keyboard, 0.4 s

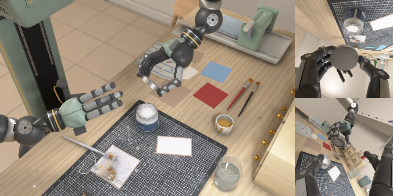R -88 606 559, 91 -8 41, 19 -79 -58, 102, tips 0 -61 145, 23 99 132, 0 59 147, -23 99 132. L 15 610 627, -67 59 -46, 64 13 -76, 64, tips 0 43 145, 23 -31 146, 0 -39 146, -23 -33 146. Camera 772, 0 74 68, 100 0 0

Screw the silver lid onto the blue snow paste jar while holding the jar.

R> a3 f41 s1 i21 e3 j15 z2 index 0 2 -2 ring 0 2 -2 L> a7 f14 s12 i17 q5 l20 x15
